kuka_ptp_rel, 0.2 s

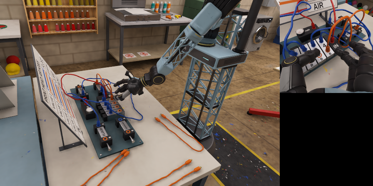R joints -48 60 -34 121 52 -27 109, 746 38 94, 66 -47 -59, -59 -81 -2, 45, tips 0 -31 167, 30 79 178, 0 37 178, -30 94 176. Torso joints 639. Base. Camera 1156 931 746, -46 -71 -54, -87 49 8

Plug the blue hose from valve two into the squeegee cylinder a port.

PTP_REL {A1 4.81, A2 -5.35, A3 0.67, A4 -1.59, A5 -9.09, A6 14.01, A7 1.47}
GRIP(44.1)
